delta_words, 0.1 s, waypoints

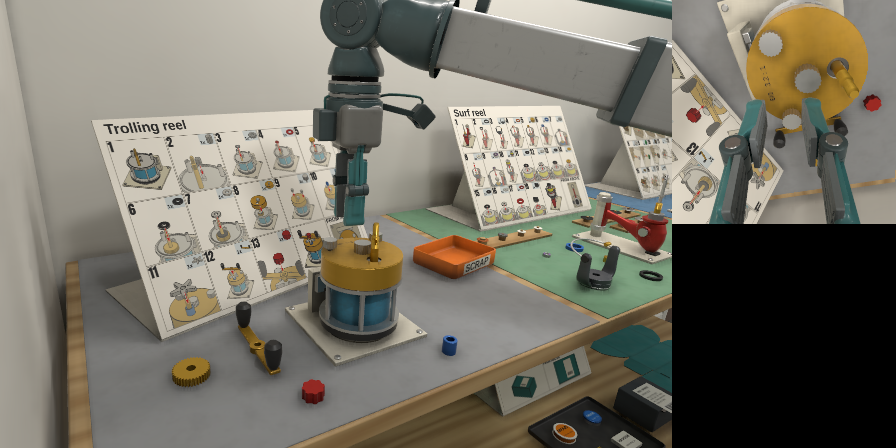R 22 169 563, 0 100 0, 31 0 -95, 27. Base. Camera 336, 1 32 95, 100 -3 0

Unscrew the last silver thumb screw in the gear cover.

R right 11 away 7 cw 46 B500500500
